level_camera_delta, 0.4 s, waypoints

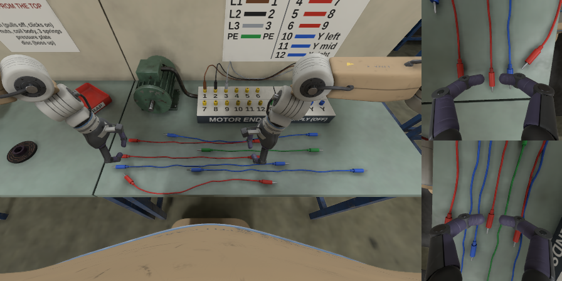R 140 519 281, -21 98 -3, -17 0 99, 22, tips 0 -20 130, 0 19 130. L -304 516 286, 20 98 0, -1 0 -100, 22, tips 0 20 130, 0 -19 131. Base. Head 0 57. Camera 565, 0 84 54, 100 0 0

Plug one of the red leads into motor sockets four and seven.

R500512501502499488499i500500500 L461527501501500521500i500500500 B500500500
